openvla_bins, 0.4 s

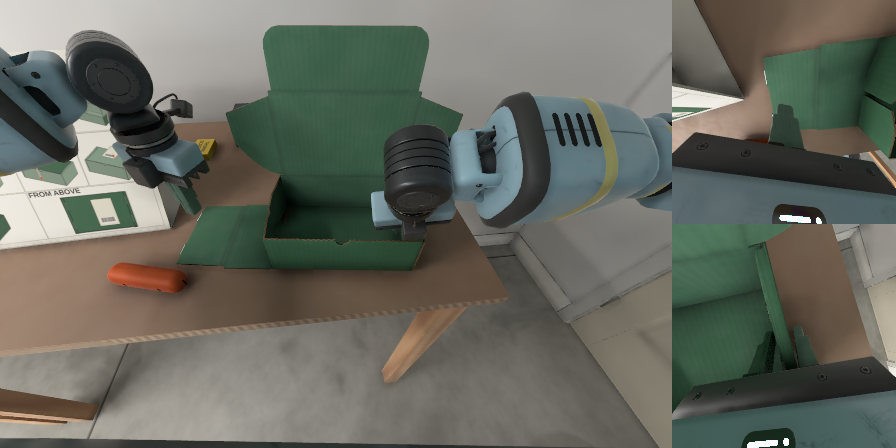R 133 6 460, 23 31 93, 97 -10 -20, 27. L -253 -31 434, 0 67 75, 94 26 -24, 0. Base. Camera 372, 0 -66 -75

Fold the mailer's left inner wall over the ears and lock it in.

128 128 128 128 128 128 62 105 139 143 128 93 89 0 128 128 128
